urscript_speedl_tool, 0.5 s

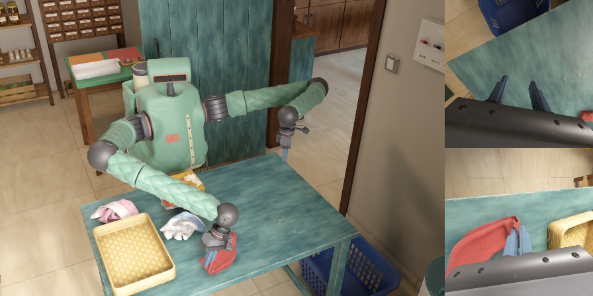R -63 1233 1149, -34 91 -22, -76 -41 -51, 5. L 277 1121 1689, 0 100 0, -20 0 -98, 44. Base. Camera 1282, 0 54 84, 100 1 0

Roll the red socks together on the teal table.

speedl(in_tool([0.000, -0.034, -0.006, -0.51, 0.01, -0.01]), a=5) # right
rq_move(240) # right
speedl(in_tool([0.000, 0.000, 0.000, 0.00, 0.00, 0.00]), a=5) # left
rq_move(152) # left
set_base([0.000, 0.000, 0.000])
